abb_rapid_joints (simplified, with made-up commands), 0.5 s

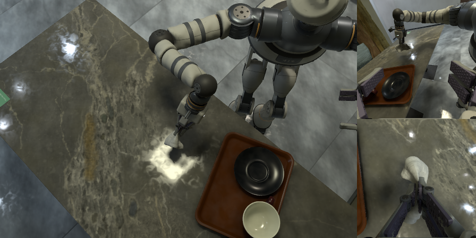R joints 113 67 111 114 73 106 62, 448 -369 121, 31 -27 -91, -39 -91 13, 3. L joints 153 71 63 115 -11 -56 91, 352 113 253, -6 -95 -32, -95 15 -28, 120. Torso joints 363. Camera 822 -313 1136, -38 -6 -92, -16 99 0
T_ROB_R: MoveAbsJ [113.2,67.1,110.9,114.1,72.6,106.0,62.4], v10, fine, tool0;
T_ROB_R: g_MoveTo 3.5;
T_ROB_L: MoveAbsJ [153.1,71.5,63.1,115.3,-10.9,-56.1,91.5], v10, fine, tool0;
T_ROB_L: g_MoveTo 120.0;
Set_torso [362.7];

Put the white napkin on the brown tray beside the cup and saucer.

T_ROB_R: MoveAbsJ [117.5,44.0,101.6,92.3,66.0,100.7,62.3], v300, fine, tool0;
T_ROB_R: g_MoveTo 0.0;
T_ROB_L: MoveAbsJ [152.7,71.4,63.0,115.2,-10.7,-56.2,91.0], v10, fine, tool0;
Set_torso [364.3];
